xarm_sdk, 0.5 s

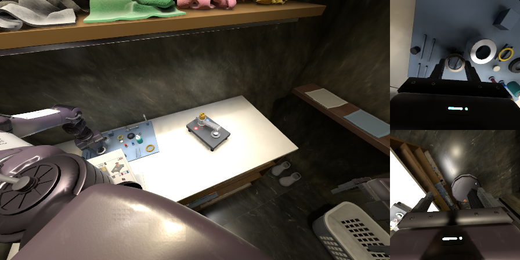R 356 -299 294, 0 0 -100, -87 -50 0, 110. L 208 713 37, 0 0 -100, 94 -35 0, 49. Base. Camera 122 39 689, 56 31 -77, 48 -88 0
right.set_servo_cartesian([356.0, -299.4, 294.1, 180.0, -0.1, -59.9])
right.set_gripper_position(850)
left.set_servo_cartesian([208.0, 713.3, 37.4, -179.9, -0.1, 69.7])
left.set_gripper_position(377)
base.move(0.0, 0.0, 0.0)

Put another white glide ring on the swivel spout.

right.set_servo_cartesian([355.1, -299.8, 294.4, 180.0, -0.1, -59.9])
left.set_servo_cartesian([242.1, 678.9, 95.6, -180.0, 0.0, 69.7])
left.set_gripper_position(302)
base.move(0.1, 0.0, 0.0)
